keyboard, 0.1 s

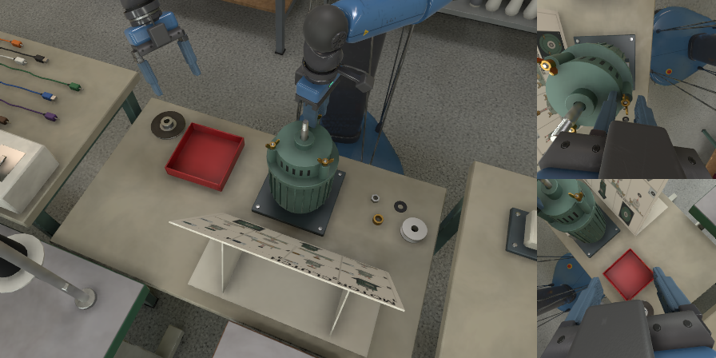R -209 611 600, 30 87 -40, -80 0 -60, 80. L 82 676 551, 0 100 0, 56 0 83, 30. Base. Camera 914, -2 86 50, 100 3 0

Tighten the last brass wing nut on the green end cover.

L> a2 w1
